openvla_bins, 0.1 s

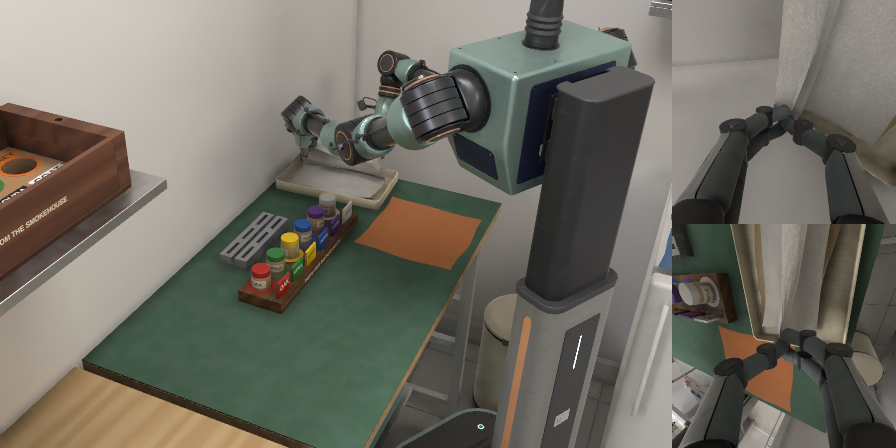R 113 -192 2156, -18 97 14, 34 -7 94, 0, tips 0 -4 142, 12 6 145, -12 4 145. L -73 -222 2226, 8 22 97, -24 95 -19, 0, tips 0 6 143, 12 -1 145, -12 -5 145. Base. Camera 1106, 2 -84 -54

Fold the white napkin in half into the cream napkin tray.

129 125 130 128 128 128 0 128 128 128 128 128 128 128 128 128 129 126 130 131 127 127 0 128 128 128 128 128 128 128 128 128 128 128 128
